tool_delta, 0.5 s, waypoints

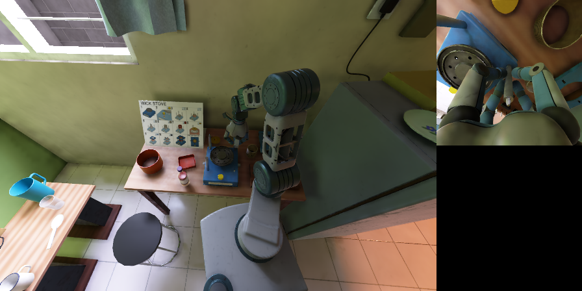R 97 649 524, 0 100 0, 100 0 -6, 19, tips 0 -19 156, 20 0 156, 0 19 156, -19 0 156. Base. Head -11 52. Camera 774, 0 79 61, 100 0 0

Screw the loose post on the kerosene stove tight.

R500499500501500376506t500497501i503500501m500503501r496500502 B500500500 E501500
